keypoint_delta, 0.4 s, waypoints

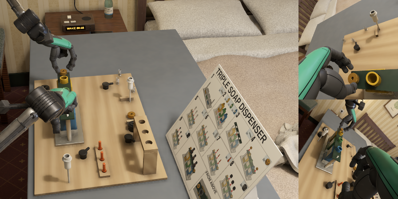R -210 699 912, 7 96 28, -4 -28 96, 21, tips 16 21 106, 17 72 107, 6 43 75, -10 40 66, -22 39 59. L -265 764 1292, 2 100 -2, -77 0 -63, 29, tips 14 -24 124, 23 -68 126, 6 -69 125, -10 -40 66, -21 -39 59. Base. Camera 902, 2 56 82, 100 -4 0

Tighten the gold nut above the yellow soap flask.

R500500500501501496500498504t500500500i500500500m500500500r500500500l500500500 L502502498535500492461499519t501498500i500500500m500500500r500500500l500500500 B500500500
